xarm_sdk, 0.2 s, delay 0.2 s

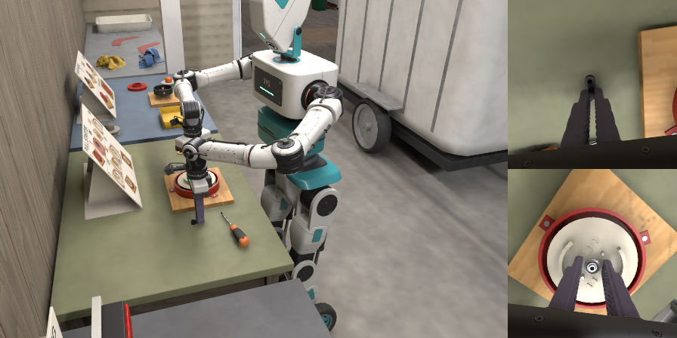R 435 -12 929, 0 0 -100, -94 -34 0, 30. L 498 179 879, 0 0 -100, -17 -99 0, 8. Base. Camera 885 1314 1745, -40 -77 -50, -89 46 0
right.set_servo_cartesian([435.1, -11.5, 928.8, 179.9, 0.1, -70.1])
right.set_gripper_position(197)
left.set_servo_cartesian([497.9, 178.8, 878.7, -179.9, 0.0, -9.9])
left.set_gripper_position(55)
base.move(0.0, 0.0, 0.0)

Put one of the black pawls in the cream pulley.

right.set_servo_cartesian([435.2, -11.5, 928.8, 179.9, 0.2, -70.1])
left.set_servo_cartesian([497.8, 178.9, 878.8, -179.9, 0.0, -9.8])
left.set_gripper_position(0)
base.move(-0.2, 0.0, 0.0)
